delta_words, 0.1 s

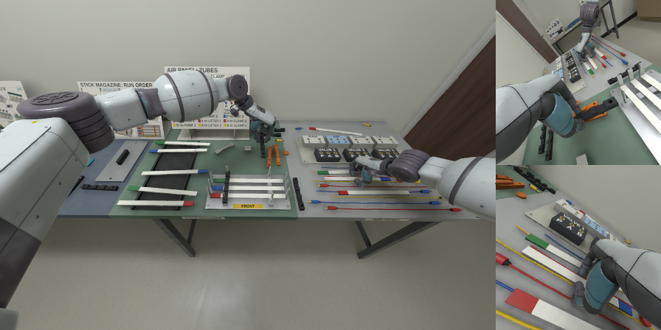R 497 616 468, 0 100 0, 1 0 100, 5, tips 24 39 133, 27 74 135, 9 55 79. L 66 477 590, 1 100 1, -100 1 -6, 3, tips 21 -41 153, 24 -74 155, 9 -55 79. Base. Head 0 48. Camera 1437, 0 74 67, 100 0 0

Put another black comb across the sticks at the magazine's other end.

R down 4 near 1 tipnear 1 close 5t502508496i501494498m500500500 L right 9 up 21 near 53 tipnear 1 close 3t502488497i501511497m500500500 B500500500 E500500
